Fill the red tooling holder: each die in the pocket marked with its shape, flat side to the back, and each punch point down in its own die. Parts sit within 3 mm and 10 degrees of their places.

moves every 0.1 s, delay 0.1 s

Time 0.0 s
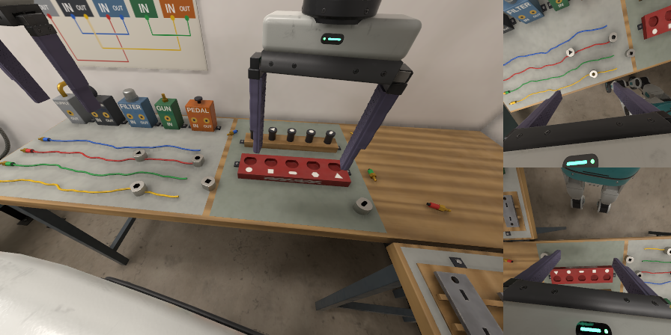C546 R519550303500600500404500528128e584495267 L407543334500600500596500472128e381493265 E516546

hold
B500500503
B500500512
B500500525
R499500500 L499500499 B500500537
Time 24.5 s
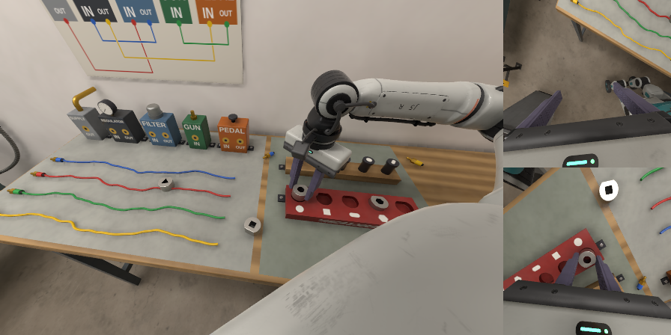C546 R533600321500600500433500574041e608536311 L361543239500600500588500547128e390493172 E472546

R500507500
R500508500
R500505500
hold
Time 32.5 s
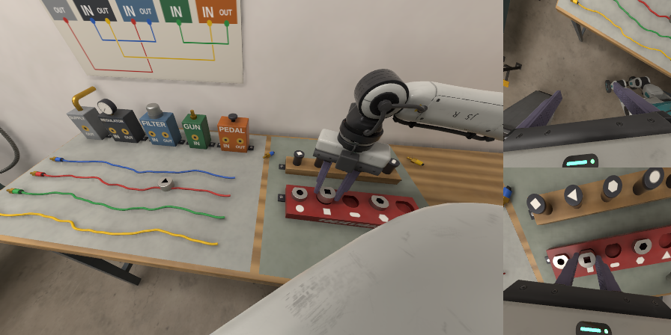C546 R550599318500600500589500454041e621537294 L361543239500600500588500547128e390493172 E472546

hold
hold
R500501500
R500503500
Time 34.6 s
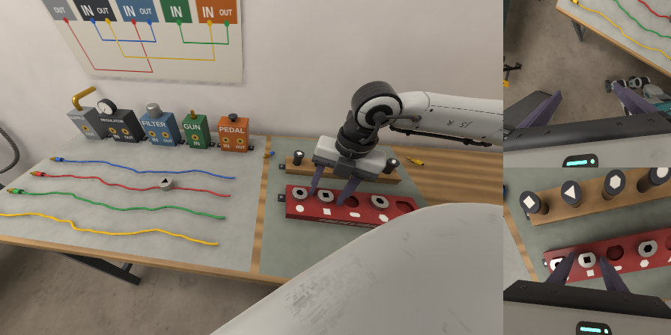C546 R551603318500600500589500454062e622537294 L361543239500600500588500547128e390493172 E472546

R491479501499498500500
R474483504499495500500
R457493506500492500500e467489541
R449499507500490500500e457486545
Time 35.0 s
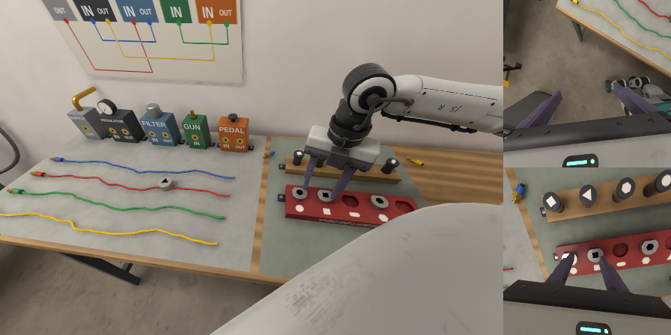C546 R539597320500600500592500461062e613535306 L361543239500600500588500547128e390493172 E472546

R447500507500490500500e453490542
R447500506500490501500e450494536
R447500507500490501500
R447500507501490501500
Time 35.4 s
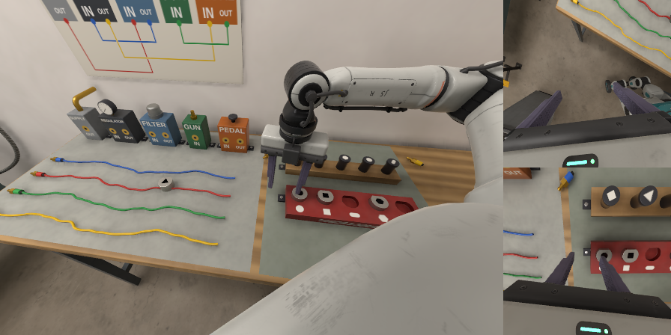C546 R516597323501600499597499476062e591531322 L361543239500600500588500547128e390493172 E472546

R447500507501490501500
R447500507500490501500
R447500507500490501500
R447500508501490501500
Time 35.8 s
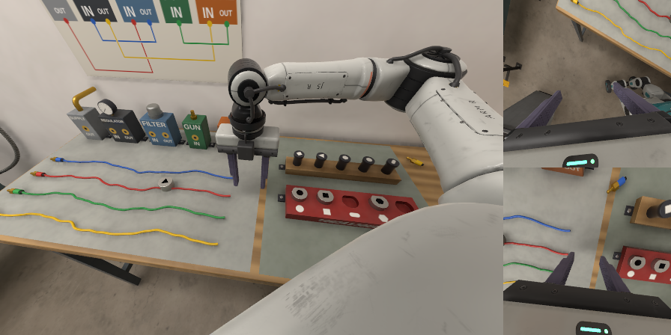C546 R492597326501600499600499491062e567530330 L361543239500600500588500547128e390493172 E472546

R446500508501490501500
R446500508500490501500e449496499
R447500508500490501500e450496495
R447500508501490502500e451501492
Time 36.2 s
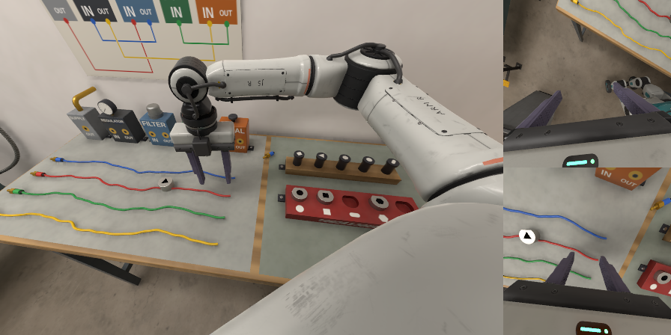C546 R469597329501600499600499507062e543529330 L361543239500600500588500547128e390493172 E472546

R447500508501490502500
R447500508501490501500
R448502508501490501500
R453509508501491501500
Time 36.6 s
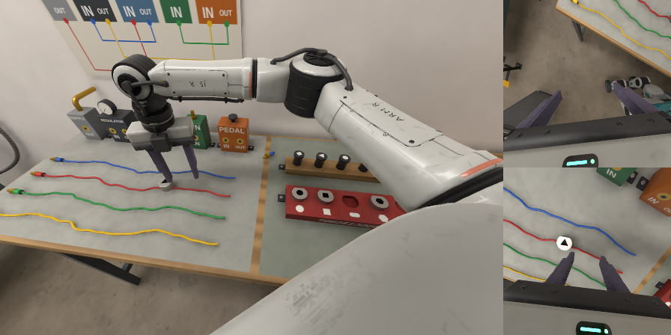C546 R443597332501600499597499524062e519531322 L361543239500600500588500547128e390493172 E472546

R462517507501492501500
R479522505501495501500
R493523503501498501500
R500514503
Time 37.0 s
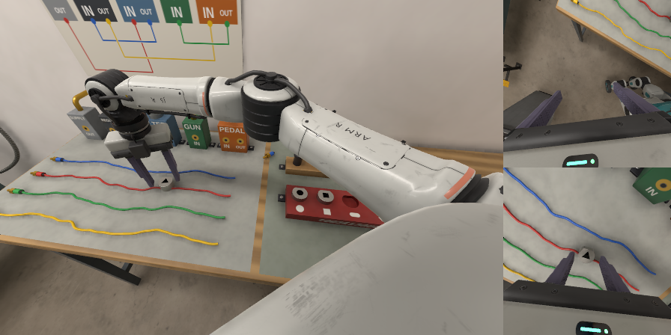C546 R435606333501600500595499530062e507536314 L361543239500600500588500547128e390493172 E472546

hold
R500500501
hold
hold
R499500501
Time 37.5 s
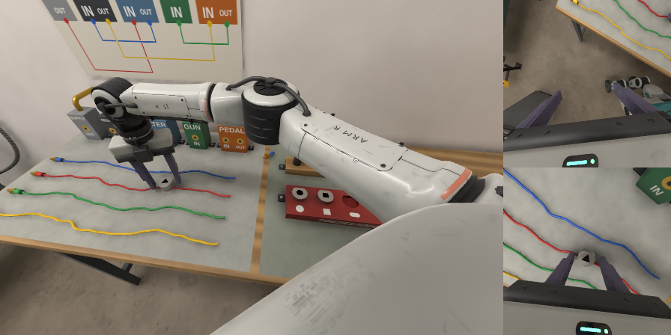C546 R435607333500600500595500530062e507537314 L361543239500600500588500547128e390493172 E472546

R497500502500500501466
hold
hold
hold
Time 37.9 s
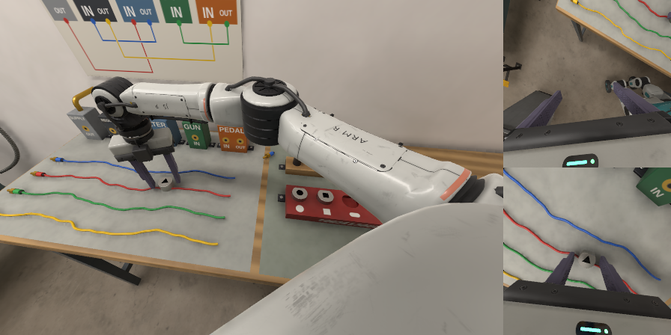C546 R434607334500600500595500530059e507537314 L361543239500600500588500547128e390493172 E472546

hold
hold
hold
hold
R502489500500499500500
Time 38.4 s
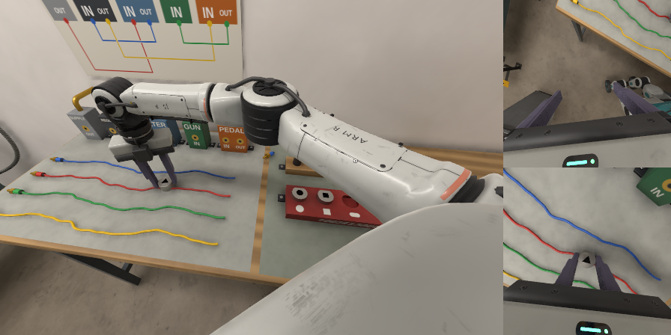C546 R434607334499600500595500530041e507537314 L361543239500600500588500547128e390493172 E472546

R505478500500498500500
R516471500500498500500
R528470499500497500500
R539477499499497500500
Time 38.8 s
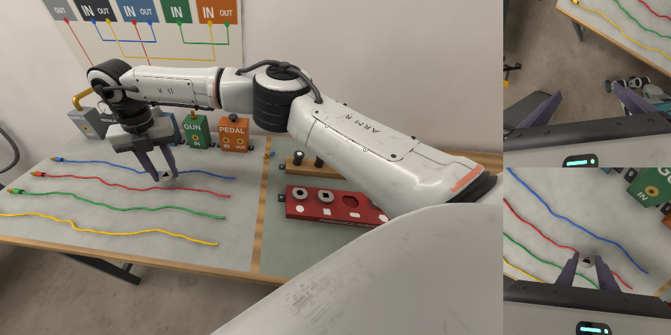C546 R443594334499600501594501534041e515530320 L361543239500600500588500547128e390493172 E472546

R545486499499497499500
R548493499499497499500
R549497499499497499500
R550499498499497499500
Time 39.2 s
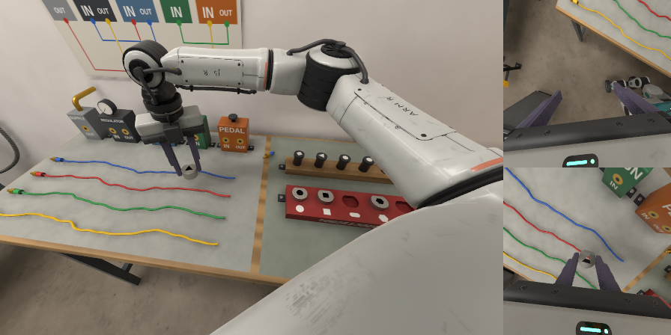C546 R461592333499600501593500538041e537528328 L361543239500600500588500547128e390493172 E472546

R549500498499497499500
R545500499499497499500
R540500499500497499500
R531499499500498500500
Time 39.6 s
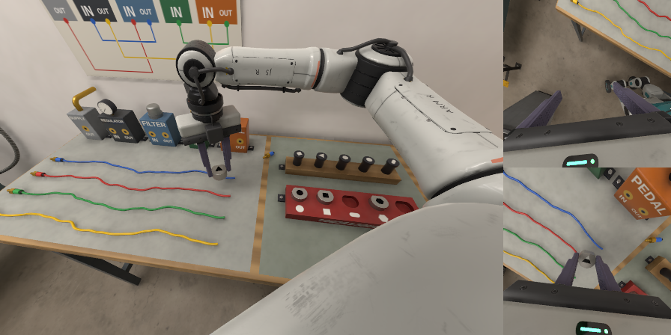C546 R481592333500600500591500542041e556529331 L361543239500600500588500547128e390493172 E472546

R522499499499498500500
R512500500
R504500500500500499500
hold
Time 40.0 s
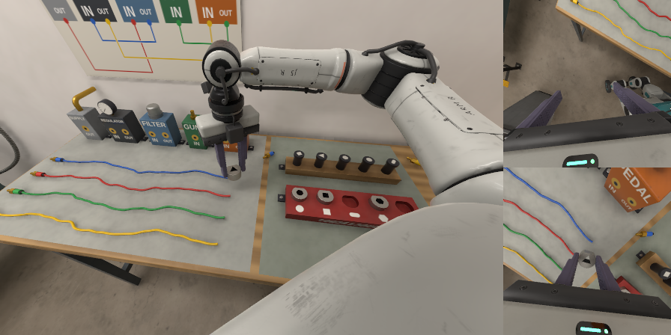C546 R487592332500600500590500544041e562529330 L361543239500600500588500547128e390493172 E472546

hold
B500500499
B500500493
B500500480
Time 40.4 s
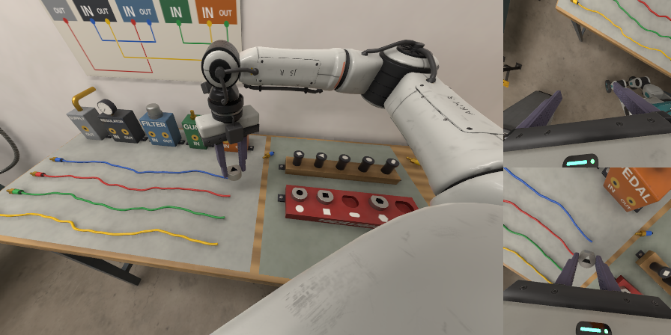C546 R487592332500600500590500543041e562529331 L361543239500600500588500547128e390493172 E472546

B500500466
R501500501 L501500501 B500500453
L501500502 B500500443
R501500500 B500500436
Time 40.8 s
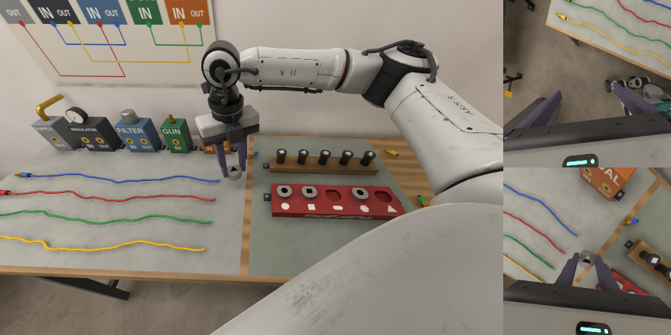C546 R487592333500600500590500543041e562529330 L361543239500600500588500547128e390493173 E472546

B500500431
R501499500 B500500428
B500500429
B500500433
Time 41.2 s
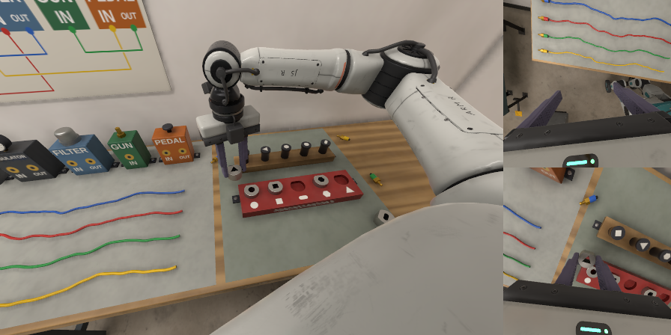C546 R488592333500600500590500543041e563529330 L361543240500600500588500547128e390493173 E472546

B500500440
B500500449
R499499499 B500500460
B500500473
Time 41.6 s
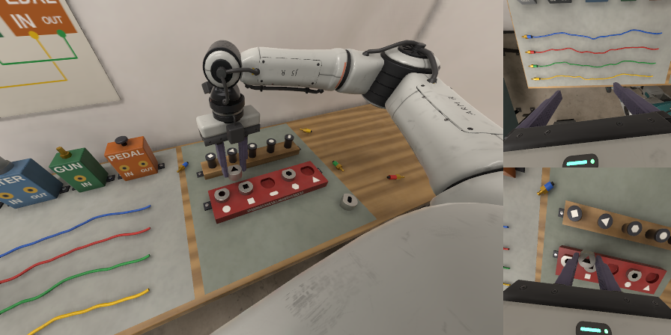C546 R487592332500600500590500543041e562529330 L361543240500600500588500547128e390493173 E472546

L499500499 B500500488
R499499500 L499500498
hold
hold
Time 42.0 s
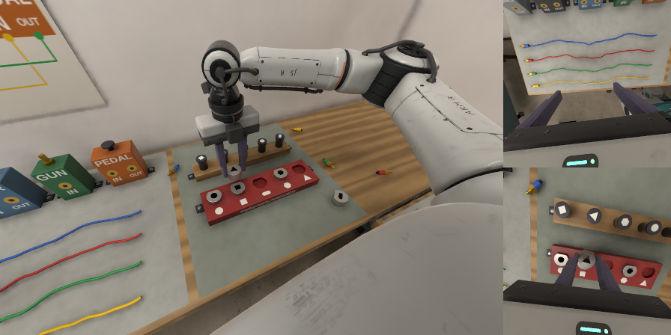C546 R487592333500600500590500543041e562529331 L361543239500600500588500547128e390493172 E472546

hold
R511498503500499500500
R524497506500498500500
R537497510500498500500
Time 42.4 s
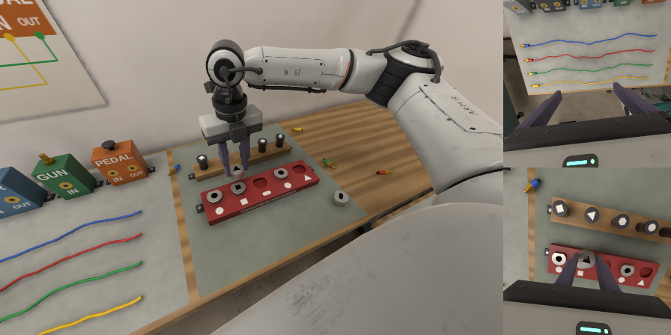C546 R492592334500600500589500545041e567529330 L361543239500600500588500547128e390493172 E472546

R546498513500497500500
R550499514499496500500
R551500514499496500500
R551500514500497499500
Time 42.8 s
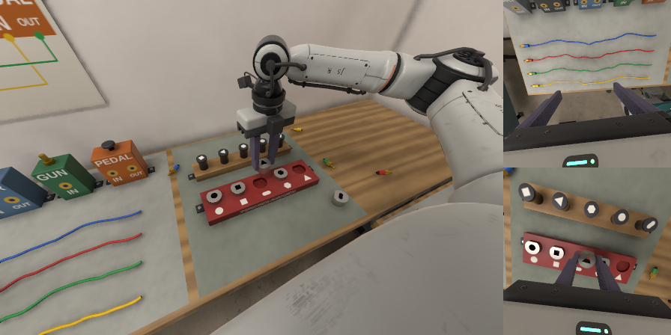C546 R514591340499600500587501550041e587532324 L361543239500600500588500547128e390493172 E472546

R551500514500497499500
R548504513500496499500
R542510512500497499500
R527516508500498500500
